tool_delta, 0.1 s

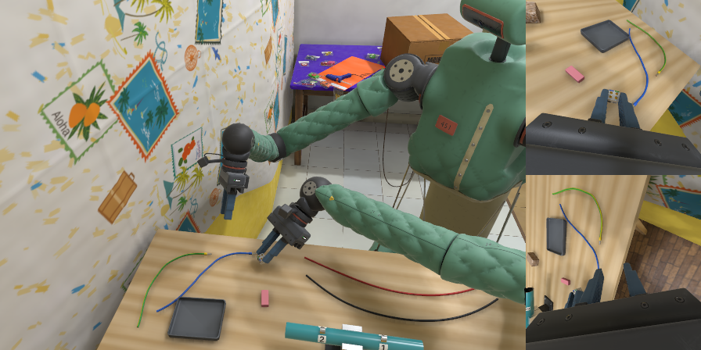R -133 760 755, -21 85 -48, -31 41 86, 36. L -28 791 629, -66 63 -40, -52 0 85, 19. Camera 1636, -3 64 77, 100 4 0

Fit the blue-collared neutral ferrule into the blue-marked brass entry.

R493477518489490511500 L486509491484500513481
